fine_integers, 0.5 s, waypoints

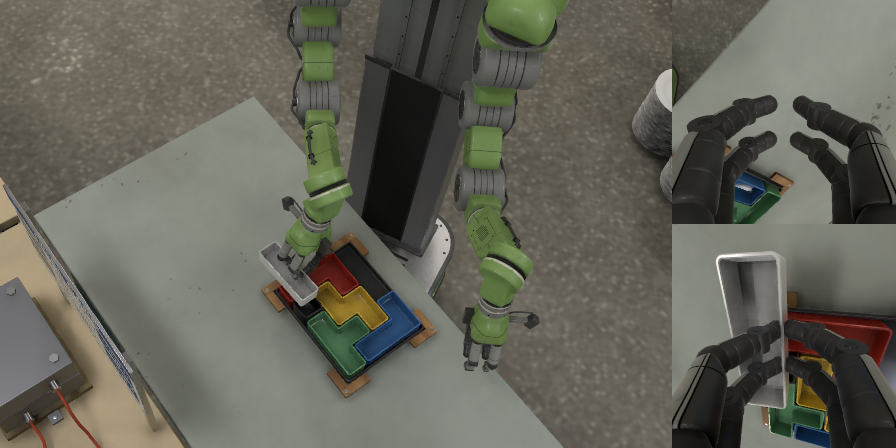R 487 -12 952, 23 -9 -97, -89 37 -25, 0, tips 18 -6 146, 18 6 145, -18 6 145, -18 -6 145. L 505 399 986, 28 13 -95, 88 36 31, 12, tips 18 15 147, 18 -14 146, -18 -14 147, -18 14 146. Base. Camera 1211 336 2512, -47 -18 -86, -47 88 7
48671,-1178,95183,-16538,24815,-3146,0,1842,-641,14576,1842,582,14549,-1842,623,14519,-1842,-603,14547,50475,39918,98644,16496,24469,3958,1246,1836,1475,14694,1842,-1371,14616,-1842,-1399,14668,-1842,1377,14633,0,0,0

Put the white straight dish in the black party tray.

37635,11345,94073,-16092,25218,-3208,0,1843,2120,12771,1842,-3318,11649,-1842,-2984,11916,-1842,3171,11853,50486,39945,98644,16497,24466,3961,1267,1836,1473,14698,1842,-1402,14627,-1842,-1363,14671,-1842,1372,14635,10,0,2
